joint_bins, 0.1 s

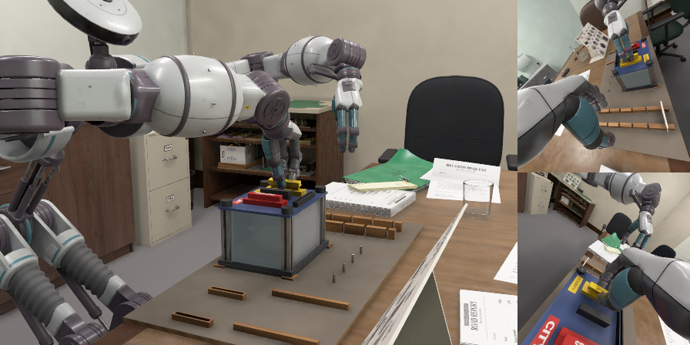R joints 138 43 -100 109 125 -44 -38, 658 27 929, -1 19 -98, -1 98 19, 10, tips 22 43 153, 33 74 155, 9 74 154. L joints 143 69 -98 105 115 -63 -30, 709 306 971, 0 0 -100, -46 89 0, 62, tips 22 -17 153, 34 -99 155, 9 -99 155. Torso joints 279. Base. Camera 1177 -1154 1223, -43 88 -21, 90 44 -1

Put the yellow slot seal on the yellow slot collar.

132 124 125 127 124 124 134 0 128 128 128 128 128 128 128 128 128 128 128 128 128 128 128 128 131 128 128 128 128 128 128 128 128 128 128 128 128 128
